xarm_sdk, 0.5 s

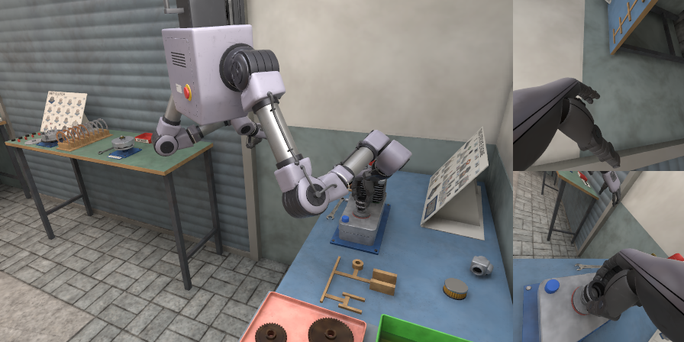R 380 -302 131, 0 1 -100, 20 98 1, 34, tips 14 21 124, 23 70 125, 5 69 125, -12 43 55, -28 40 50. L 344 282 170, 24 63 -74, -96 26 -8, 96, tips 15 12 123, 26 -105 124, 5 -106 125, -16 -106 122, -40 -102 103. Base. Camera -389 -987 707, 43 80 -42, 87 -50 -6
right.set_servo_cartesian([380.4, -302.2, 131.5, 179.2, -0.4, 168.6])
right.set_gripper_position(298)
right.move_thumb(14.5, 21.0, 124.3)
right.move_index(22.6, 70.1, 125.3)
right.move_middle(5.0, 69.2, 125.2)
right.move_ring(-11.8, 43.0, 55.3)
right.move_little(-27.7, 40.0, 50.5)
left.set_servo_cartesian([344.0, 281.6, 170.1, -173.5, 42.1, -100.9])
left.set_gripper_position(850)
left.move_thumb(15.0, 12.0, 123.1)
left.move_index(25.9, -105.4, 124.4)
left.move_middle(5.0, -106.2, 125.3)
left.move_ring(-16.1, -106.3, 121.7)
left.move_little(-39.7, -102.0, 103.2)
base.move(0.0, 0.0, 0.0)

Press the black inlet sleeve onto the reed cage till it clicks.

right.set_servo_cartesian([380.7, -303.0, 119.6, 179.2, -1.1, 168.6])
right.set_gripper_position(169)
right.move_thumb(17.1, 47.2, 117.2)
right.move_index(21.6, 56.8, 122.3)
right.move_middle(5.0, 56.7, 120.9)
right.move_ring(-11.7, 43.0, 55.2)
right.move_little(-27.5, 40.1, 50.4)
left.set_servo_cartesian([344.3, 281.6, 170.2, -173.5, 42.1, -100.9])
base.move(-0.1, 0.0, 0.0)
